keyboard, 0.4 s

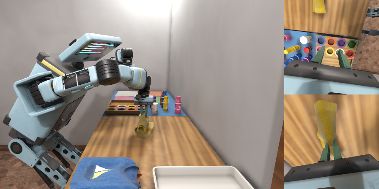R 18 373 1081, 3 100 -1, -99 3 14, 12. L -91 215 1359, 9 98 -15, -99 11 8, 42. Base. Camera 455, 0 22 98, 100 -2 0

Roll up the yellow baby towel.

R> d4 r17 s1 j1 x6
